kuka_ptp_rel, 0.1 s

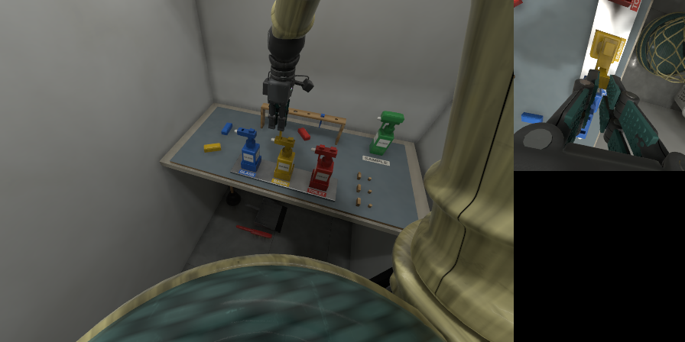R joints 160 -8 -3 118 13 -43 113, 628 -201 261, 0 0 -100, -84 54 0, 13. Torso joints 659. Camera 125 -18 643, 63 -15 -76, -22 -97 0

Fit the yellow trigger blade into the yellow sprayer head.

PTP_REL {A1 -0.75, A2 0.01, A3 0.08, A4 0.35, A5 0.23, A6 1.12, A7 -0.15}
GRIP(0.0)
